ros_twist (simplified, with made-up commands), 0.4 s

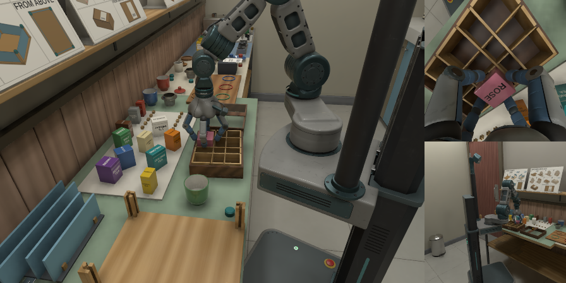R 411 52 73, 2 0 -100, 88 47 1, 58, tips 0 -40 157, 40 0 157, 0 37 157, -41 0 157. Base. Camera -86 760 600, 47 -70 -54, -84 -54 -2

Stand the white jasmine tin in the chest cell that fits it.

twist: {linear: {x: 0.027, y: -0.001, z: 0.076}, angular: {x: 0.00, y: 0.00, z: -0.13}}
gripper: {position: 0.071}
thumb: {thumb_x: 0.000, thumb_y: -0.011, thumb_z: 0.001}
index: {index_x: 0.010, index_y: 0.000, index_z: 0.000}
middle: {middle_x: 0.000, middle_y: 0.014, middle_z: 0.001}
ring: {ring_x: -0.009, ring_y: 0.000, ring_z: 0.000}
cmd_vel: {linear: {x: 0.000, y: 0.000}, angular: {z: 0.000}}
